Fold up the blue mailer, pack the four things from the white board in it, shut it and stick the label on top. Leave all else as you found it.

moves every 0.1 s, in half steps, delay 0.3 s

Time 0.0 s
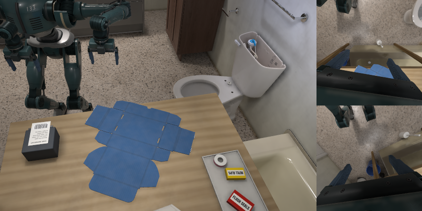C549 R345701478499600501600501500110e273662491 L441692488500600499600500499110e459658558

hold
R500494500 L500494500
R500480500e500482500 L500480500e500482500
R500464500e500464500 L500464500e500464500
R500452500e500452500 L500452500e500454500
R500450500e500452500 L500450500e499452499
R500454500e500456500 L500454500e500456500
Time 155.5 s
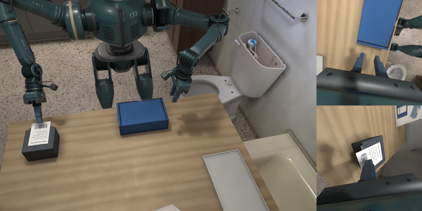C549 R383707403513570430513429431000e358603475 L523692431479598496481500598030e575641497

R497444519e509462550
R494438524e513456560
R494438524e515460561
R497462516e511476539
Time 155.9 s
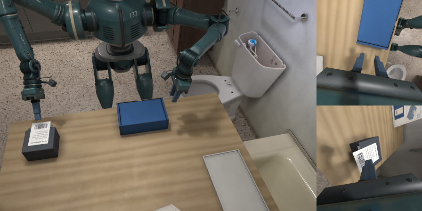C549 R383700404513570430513429431000e358599481 L523692431479598496481500598030e575641497

R500486506e504492514
hold
hold
R497536513500500500540
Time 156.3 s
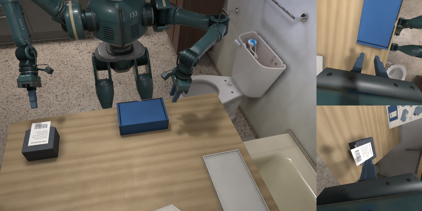C549 R382688408513570430513429431000e361591492 L523692431479598496481500598030e574641497

R494570524500500500540
R496582523500500500540
R498572511
R502558494
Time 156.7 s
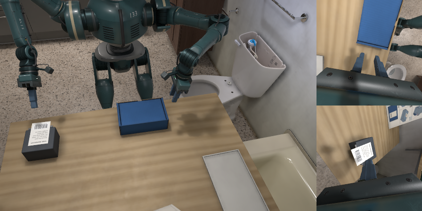C549 R382690409513570430513429431002e359593491 L523692431479598496481500598030e574640497

R504542477
R506526466 L500500500
R506514466
R506506478
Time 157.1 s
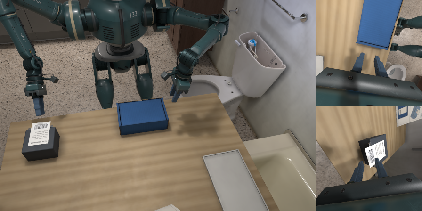C549 R381706412513570430513429431038e353603482 L523692431479598496481500598030e575641497

hold
hold
hold
hold
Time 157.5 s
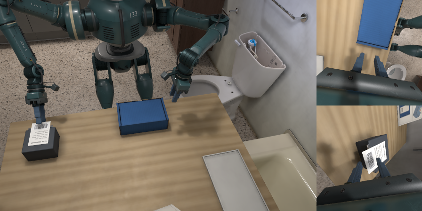C549 R382710405513571430513429431042e354607475 L523692431479598496481500598030e575640497

hold
R497500500
hold
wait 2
R503502497500500500494
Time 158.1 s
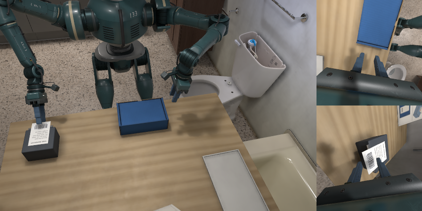C549 R382710405513570430513429431042e354607476 L523692431479598496481500598030e575640497

R502502494
R502498494
R500494497500500500494
R500492497
R501490496500500500494
